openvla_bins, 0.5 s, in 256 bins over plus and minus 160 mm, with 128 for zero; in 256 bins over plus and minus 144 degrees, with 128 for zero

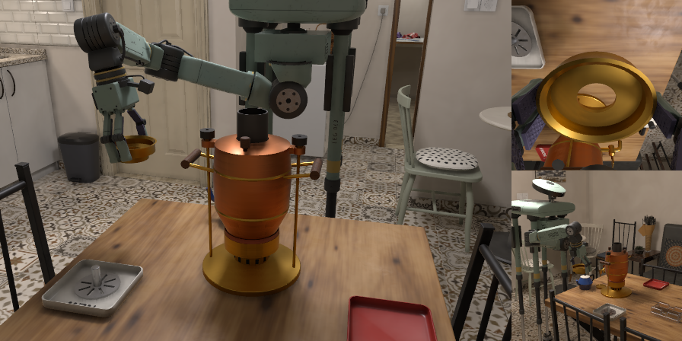R -262 -44 974, 21 93 30, 21 -34 92, 103. Base. Camera 522, 1 -94 -35

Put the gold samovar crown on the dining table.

127 215 161 128 128 128 197 128 128 128
